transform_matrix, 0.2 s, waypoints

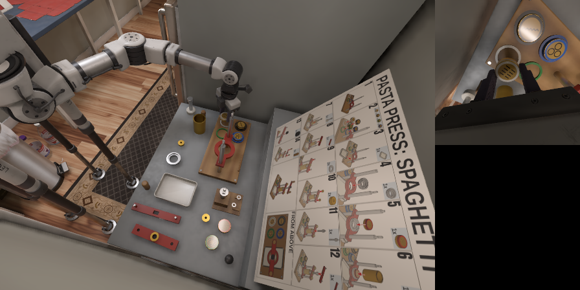R 744 346 77, -2 0 -100, 74 -67 -1, 45. Camera 834 -251 753, -10 54 -84, 96 27 6
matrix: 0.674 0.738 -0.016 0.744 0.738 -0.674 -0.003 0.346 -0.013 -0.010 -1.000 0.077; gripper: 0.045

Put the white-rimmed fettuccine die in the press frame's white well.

matrix: 0.675 0.738 -0.011 0.752 0.738 -0.675 0.006 0.349 -0.003 -0.012 -1.000 0.064; gripper: 0.030
